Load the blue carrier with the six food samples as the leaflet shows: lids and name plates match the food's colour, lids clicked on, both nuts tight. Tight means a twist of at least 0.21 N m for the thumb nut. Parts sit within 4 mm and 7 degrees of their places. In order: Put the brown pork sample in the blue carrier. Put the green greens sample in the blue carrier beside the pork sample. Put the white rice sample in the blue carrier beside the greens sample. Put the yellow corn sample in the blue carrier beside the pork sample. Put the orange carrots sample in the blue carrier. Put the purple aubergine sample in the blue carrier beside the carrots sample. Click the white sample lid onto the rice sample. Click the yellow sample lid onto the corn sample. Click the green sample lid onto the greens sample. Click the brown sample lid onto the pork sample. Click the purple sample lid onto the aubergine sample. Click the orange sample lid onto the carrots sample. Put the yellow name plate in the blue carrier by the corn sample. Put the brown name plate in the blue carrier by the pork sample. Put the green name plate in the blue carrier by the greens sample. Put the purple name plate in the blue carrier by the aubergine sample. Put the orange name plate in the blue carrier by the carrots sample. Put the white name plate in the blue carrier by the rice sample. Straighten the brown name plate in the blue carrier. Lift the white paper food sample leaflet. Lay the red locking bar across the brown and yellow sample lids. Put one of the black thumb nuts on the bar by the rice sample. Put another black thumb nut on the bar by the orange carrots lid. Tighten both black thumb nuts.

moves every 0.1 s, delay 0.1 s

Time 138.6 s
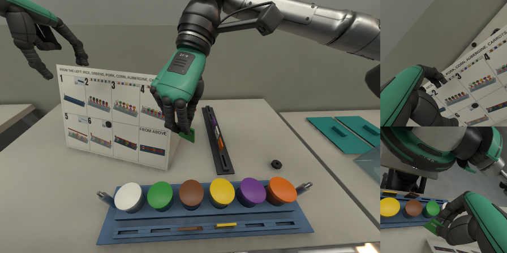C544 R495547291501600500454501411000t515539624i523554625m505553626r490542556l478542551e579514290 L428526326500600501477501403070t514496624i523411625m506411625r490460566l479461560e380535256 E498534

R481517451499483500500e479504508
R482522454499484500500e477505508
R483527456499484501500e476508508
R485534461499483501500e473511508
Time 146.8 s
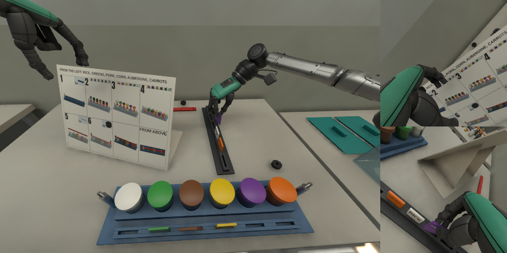C544 R531574345500600501404500473000t515537624i524551626m506553625r490541563l479539557e598527284 L428526326500600501477501403070t514496624i523411625m506411625r490460566l479461560e380535256 E498534

R527480456499472500500l500500498e519495485
R525483453499472499500m500492496r500500497l500500498e520496482
R521486450499472499500l500500498e519497482
R516487448499472500500r499501497l500501498e517498483
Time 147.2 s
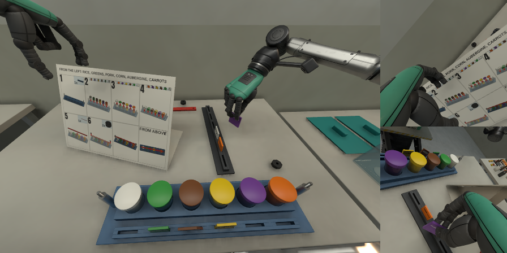C544 R540567329499600501419500442000t515537624i525551625m506552625r491540560l479540554e604525278 L428526326500600501477501403070t514496624i523411625m506411625r490460566l479461560e380535256 E498534

R511490446498473500500e515499484
R506492445498473499500
R500494445499472499500r500501498l500501498
R495496445499472500500
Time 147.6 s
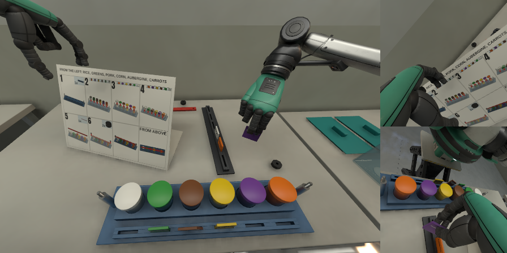C544 R545563308499600500447500415000t515537624i525551625m507552625r490541558l479541552e611525271 L428526326500600501477501403070t514496624i523411625m506411625r490460566l479461560e380535256 E498534

R491498445499473500500e503498496
R488501446499473499500e498494501
R487505453499476499500
R488507463498480500500
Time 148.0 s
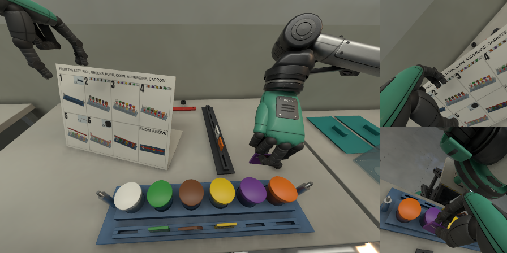C544 R542561285500600501483501401000t515537624i525551625m507552625r490542556l478541551e612523268 L428526326500600501477500403070t514496624i523411625m506411625r490460566l479461560e380535256 E498534

R492506478498488500500
hold
Rt503517494r500501500
hold
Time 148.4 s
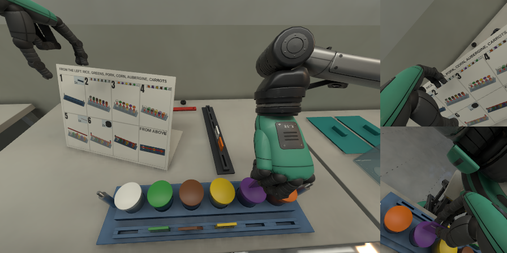C544 R539563275500600500503500400000t515537624i525551625m507552625r490542556l478541551e610523271 L428526326500600501477501403070t514496624i523411625m506411625r490460566l479461560e380535256 E498534

B499500499
B490500500
B476500502
B466499503
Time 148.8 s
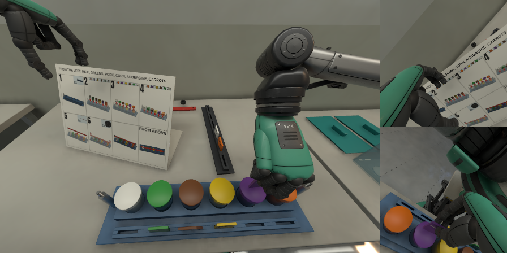C544 R539564275500600499502499400000t515537624i525551625m507552625r490543556l478541551e610523270 L428526325500600500477500403070t514496624i523411625m506411625r490460566l479461560e380534255 E498534

B465499502
R501499496 B475499501
hold
Rt503517494i496491496
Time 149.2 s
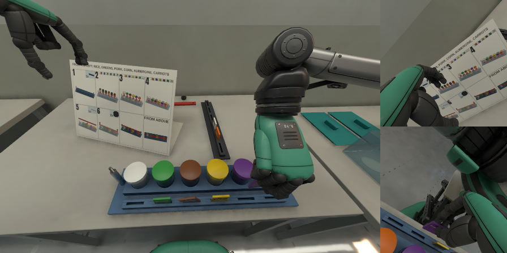C543 R539563275500600500502500400000t515537624i525551625m507552625r490543556l478541551e610524274 L428525326500600502477502403070t514496624i523411625m506411625r490460566l479461560e380535259 E498534

hold
hold
hold
hold
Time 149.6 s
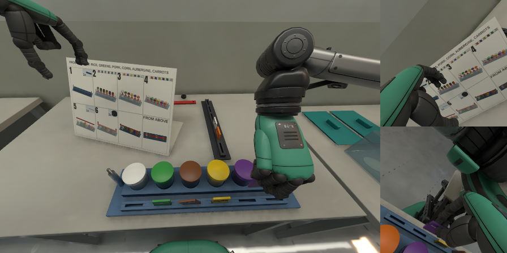C544 R539564275500600498502498400000t515537624i523551625m507552625r490543556l478541551e611523270 L428526325500600500477500403070t514496624i523411625m506411625r490460566l479461560e380534255 E498535

hold
hold
hold
hold
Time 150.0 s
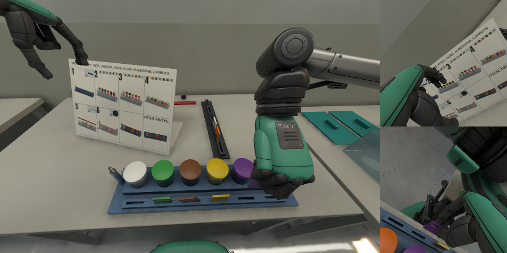C544 R539564275500600499502499400000t515537624i523551625m507552625r490543556l478541551e610524271 L428526326500600501477501403070t514496624i523411625m506411625r490460566l479461560e380535256 E498534

R500514498499500500500
R500530499498500499500
R499540501497501499500
R499539501498501499500e499513503
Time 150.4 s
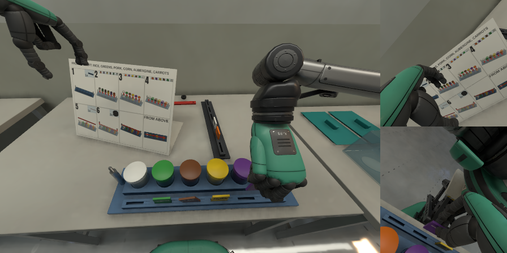C544 R539572275501600497502497400000t515537624i523551625m507552625r490543556l478541551e610528272 L428526326500600501477501403070t514496624i523411625m506411625r490460566l479461560e380535256 E498534

R500525500
R500509499
hold
hold
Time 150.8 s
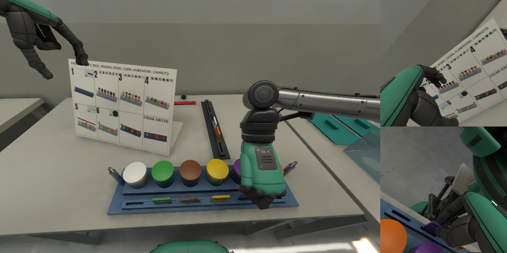C544 R539581275502600496501496400000t515537624i523551625m507552625r490543556l478541551e610530272 L428526326500600501477501403070t514496624i523411625m506411625r490460566l479461560e380535256 E498534

R500502500499500500500
R500506500
R500509500
R500509499
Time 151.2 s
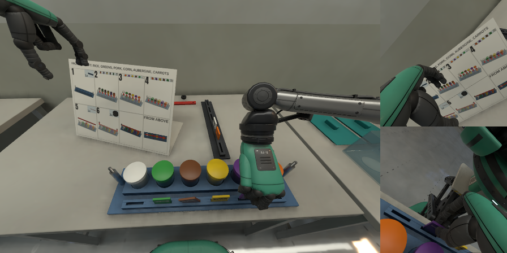C544 R539582275502600495501495400000t515537624i523551625m507552625r490543556l478541551e610531273 L428526326500600501477501403070t514496624i523411625m506411625r490460566l479461560e380535256 E498534

R500508499
R500507499501499501500
R500507499
R501507499501500500500
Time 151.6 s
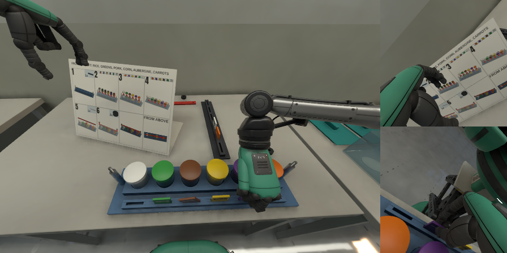C544 R538586275501600495502495400000t515537624i523551625m507552625r490543556l478541551e610533273 L428526326500600501477501403070t514496624i523411625m506411625r490460566l479461560e380535256 E498534

R501505500
R500502500i499491497
hold
hold
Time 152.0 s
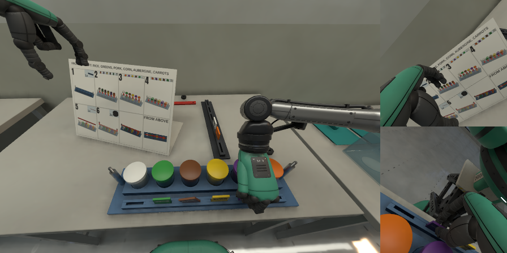C544 R539588275501600496502496400000t516537624i523551626m507552625r490543556l478541551e610533273 L428526326500600501477501403070t514496624i523411625m506411625r490460566l479461560e380535256 E498534

R500499500t501513496i498493497m499494497
Rt500505499i499498499m500498499
Rt500499500i500501500m500501500
Ri500502500m500501500
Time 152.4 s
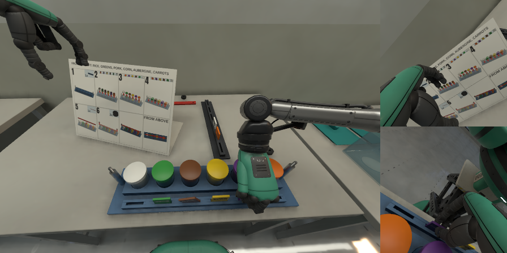C544 R539588275501600496502496400001t516536625i524551626m507552625r490543556l478541551e610533273 L428526326500600501477501403070t514496624i523411625m506411625r490460566l479461560e380535256 E498534

Rt500499500i500502500m500502500
Rt500498500i500502500m500502500
Rt500495500i499506500m500507500r500499501l500499501
R500497500i499507500r500497503l501497503
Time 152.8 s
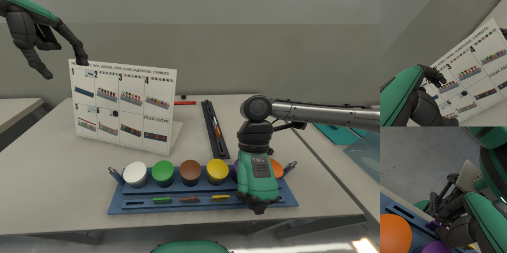C544 R539588275501600496502496400006t516534625i524554626m507555625r490543556l478541551e610533273 L428526326500600501477501403070t514496624i523411625m506411625r490460566l479461560e380535256 E498534

R500486500r500498506l500498505
R500474501500501500500t499497500i500503500m500502500
R500466506501508500500t499495500i500505500m499505500r500500503l500500502e503486495
R498464514501517500500t500498500r500500502l501500502e506485492
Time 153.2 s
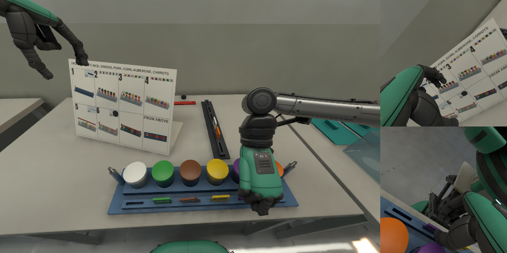C544 R539580275501600496500496400017t515529624i524561626m507561625r490540562l478539556e611530271 L428526326500600501477501403070t514496624i523411625m506411625r490460566l479461560e380535256 E498534

R497470528500526500500r500500502e505489493
R495479540500531500500t500501500m500501500r500500502l501500502
R495489548501533500500r500500502l500500502
R494494550501534500500r500500502
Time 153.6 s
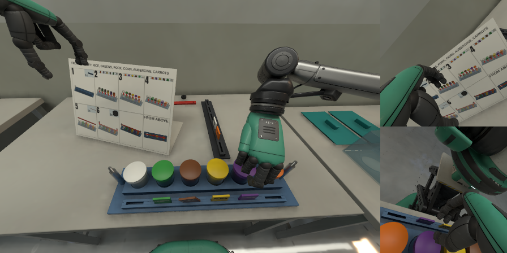C544 R537569288500600497463497407022t515528624i524565626m506565625r490540564l479539558e612527270 L428525326500600501477501403070t514496624i523411625m506411625r490460566l479461560e380535256 E498534

R494498550501534500500l500500501e497497503
R494500550501533500500l500500501
R494503551502533500500
R494506550502534499500
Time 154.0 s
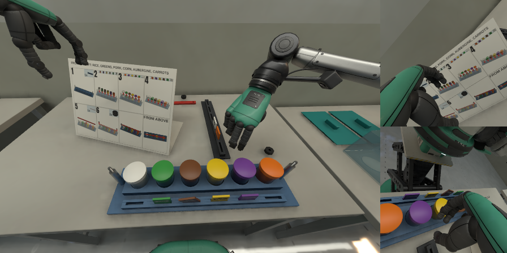C544 R535568309499600497424498435022t515528624i524565626m506565625r490540566l479539559e610526272 L428525326500600501477501403070t514496624i523411625m506411625r490460566l479461560e380535256 E498534

R494508550502534499500e494498506
R494510548501533499500
R494513541502529500500
R495516531502524500500
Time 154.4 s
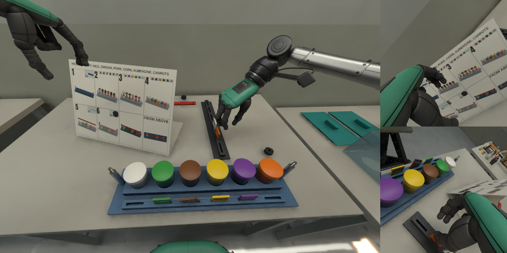C544 R533571327500600498404499472022t515528624i524565626m506565625r490540566l478539560e608526274 L428526326500600501477501403070t514496624i523411625m506411625r490460566l479461560e380535256 E498534

R498511518501515500500
hold
R500501501
hold
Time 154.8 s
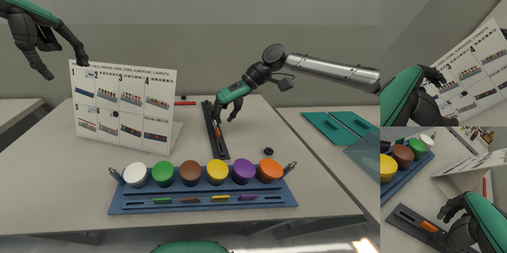C544 R532575336500600499400500495022t515528624i524565626m506565625r490540566l478539560e607528276 L428526326500600501477501403070t514496624i523411625m506411625r490460566l479461560e380535256 E498534

R499501500
R495507499501500500500
R492514499
R492522498e497504504
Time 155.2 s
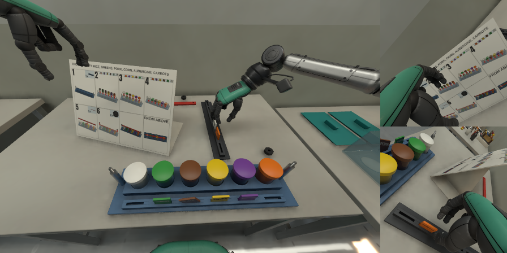C544 R530577336500600500400500495022t515528624i524565626m506565625r490540566l478539560e606529276 L428526326500600501477501403070t514496624i523411625m506411625r490460566l479461560e380535256 E498534

R494526499501499500500
R497525499
R499519500t500503500i500496500m500498500
R500512499t500506500i500494500m500495500
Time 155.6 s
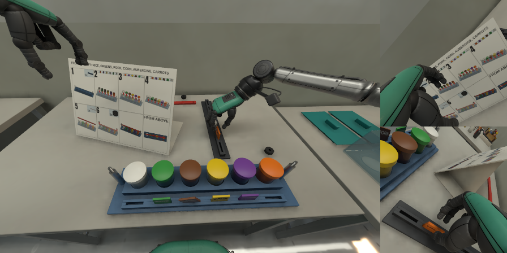C544 R528587336500600500400500494022t515528624i524565626m506565625r490540566l478539560e606531277 L428526326500600501477501403070t514496624i523411625m506411625r490460566l479461560e380535256 E498534

R500506500i500493500
R500503500t500505500i500493499m500495500
R500502500t500505500i500493499m500495500
Rt500505500i500494500m500495500
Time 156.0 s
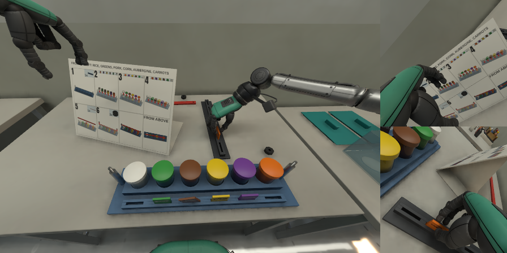C544 R528589336500600500400500494010t515534625i524557626m506560625r490540566l478539560e606532277 L428526326500600501477501403070t514496624i523411625m506411625r490460566l479461560e380535256 E498534

Rt500505500i500495500m500495500
Rt500500499i500501500m500495500
R500498500t500502499i500499499m500497500
R501486499500499500500t501509497i499494498m500498498r500500499l500500499
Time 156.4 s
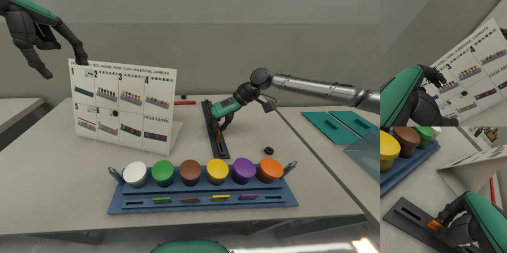C544 R528590336500600500400500494002t515536625i524554626m506554626r490540566l478539560e606532277 L428526326500600501477501403070t514496624i523411625m506411625r490460566l479461560e380535256 E498534

R502471497500495500500t501516495i498491497m500497497r500500497l501500497
R506461487500485500500t502520493i497489496m499494496e501487498
R511459476500475500500m499492496r500500497l501501497e502485496
R517464465500470500500r500500497l501501497
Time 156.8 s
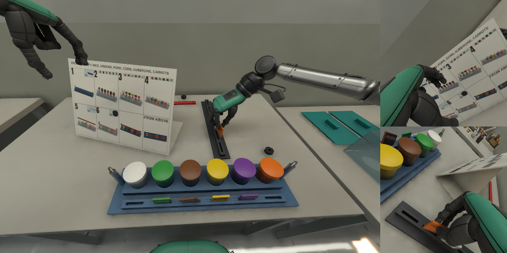C544 R529580333500600501401500485000t514538624i524552626m506555625r490540563l479539557e606529276 L428526326500600501477501403070t514496624i523411625m506411625r490460566l479461560e380535256 E498534

R521470458499469499500r500500497
R524477453499469499500r500500497l500500498
R524481451499468500500
R524486450499468500500r500501497l500500498e513499484
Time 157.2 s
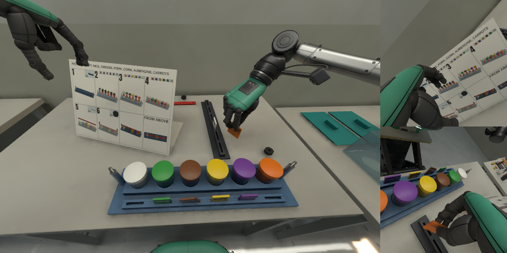C544 R538566315499600501420500440000t514538624i524552626m506554625r490540559l479540554e612526270 L428526326500600501477501403070t514496624i523411625m506411625r490460566l479461560e380535256 E498534

R524491450499468499500e513497482
R525496449499469499500
R525500449499469499500r499501499l500501499
R524510450498468499500
